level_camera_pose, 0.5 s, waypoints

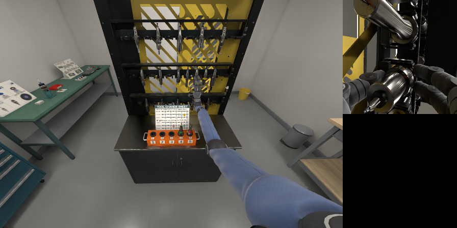R 219 385 998, -13 -94 32, 3 -33 -94, 43, tips 0 -33 177, 15 31 179, -15 33 178. Base. Camera 844, 0 62 78, 100 0 0
R555596499487406532503467406043t500500500i500500500m500500500 B500500500

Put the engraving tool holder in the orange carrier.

R555595498487406531503468405024t500527491i500479493m500479494
